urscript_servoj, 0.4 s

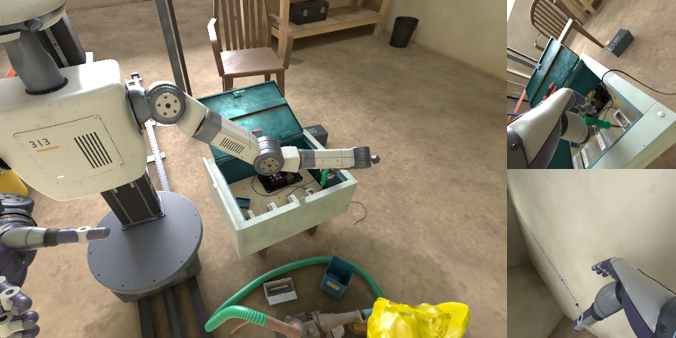R joints 133 21 -128 133 -8 -80 -154, 498 53 923, 46 89 1, 80 -43 41, 96, tips 15 -12 123, 21 106 124, 4 106 125, -13 107 122, -28 104 102. L joints 20 44 65 37 -39 -102 92, 137 764 399, -8 -23 -97, 99 -16 -4, 9, tips 14 -34 125, 23 -55 124, 6 -60 126, -10 -43 56, -22 -41 51. Torso joints 350. Base. Camera 702 199 1200, -65 27 -71, 41 91 -2
servoj([2.3152, 0.3605, -2.2404, 2.3270, -0.1338, -1.4000, -2.6921]) # right
rq_move(0) # right
set_thumb([0.015, -0.012, 0.123]) # right
set_index([0.021, 0.106, 0.124]) # right
set_middle([0.004, 0.106, 0.125]) # right
set_ring([-0.013, 0.107, 0.122]) # right
set_little([-0.028, 0.104, 0.102]) # right
servoj([0.3431, 0.7720, 1.1317, 0.6516, -0.6871, -1.7861, 1.5980]) # left
rq_move(231) # left
set_thumb([0.014, -0.034, 0.125]) # left
set_index([0.023, -0.055, 0.124]) # left
set_middle([0.006, -0.060, 0.126]) # left
set_ring([-0.010, -0.043, 0.056]) # left
set_little([-0.022, -0.041, 0.051]) # left
set_torso([0.350])
set_base([0.000, 0.000, 0.0000])

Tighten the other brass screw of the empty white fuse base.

servoj([0.4307, 0.8912, 1.1506, 0.4024, -0.6950, -1.7808, 1.7916]) # left
rq_move(255) # left
set_thumb([0.014, -0.043, 0.122]) # left
set_index([0.023, -0.053, 0.124]) # left
set_middle([0.006, -0.053, 0.123]) # left
set_base([0.000, 0.000, -0.0001])
